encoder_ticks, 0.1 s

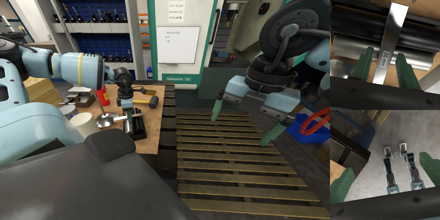R joints 130 2 -81 83 -73 102 -96, 428 58 1155, 0 0 -100, 0 -100 0, 110. L joints 25 112 -17 118 -77 72 -8, 338 491 985, -6 3 -100, -49 -87 0, 39. Torso joints 447. Camera 153 59 1372, 57 54 -63, 69 -73 0
3525,2074,1132,2989,1216,3208,952,110,2334,3317,1852,3394,1175,2871,1961,39,447

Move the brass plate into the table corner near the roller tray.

3525,2075,1132,2989,1216,3208,952,110,2352,3337,1876,3385,1214,2903,1952,39,447
